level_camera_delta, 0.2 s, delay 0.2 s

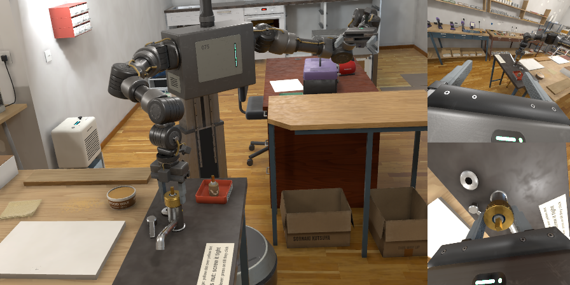R -182 693 1281, 0 100 0, 92 0 -39, 55. L 489 351 1740, -55 17 -82, -83 4 56, 110. Base. Camera 800, -3 37 93, 100 8 0

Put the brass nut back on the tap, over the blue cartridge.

R500501499500502500510 L501499499 B500500500
